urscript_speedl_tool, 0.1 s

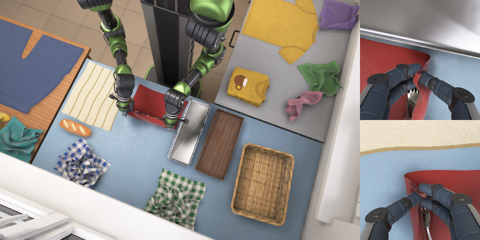R -266 1218 351, 0 100 0, 35 0 94, 0, tips 0 -5 142, 12 6 145, -12 6 145. L -32 1211 267, 0 100 0, -25 0 -97, 0, tips 0 5 142, 12 -6 145, -12 -7 145. Base. Camera 1268, 1 97 23, 100 -1 0

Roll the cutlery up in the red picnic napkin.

speedl(in_tool([0.003, 0.045, 0.014, 0.00, 0.00, 0.00]), a=5) # right
rq_move(255) # right
set_thumb([0.000, 0.000, 0.000]) # right
set_index([0.000, 0.000, 0.000]) # right
set_middle([0.000, 0.000, 0.000]) # right
speedl(in_tool([0.003, -0.051, 0.008, 0.00, 0.00, 0.00]), a=5) # left
rq_move(255) # left
set_thumb([0.000, 0.000, 0.000]) # left
set_index([0.000, 0.000, 0.000]) # left
set_middle([0.000, 0.000, 0.000]) # left
set_base([0.000, 0.000, 0.00])
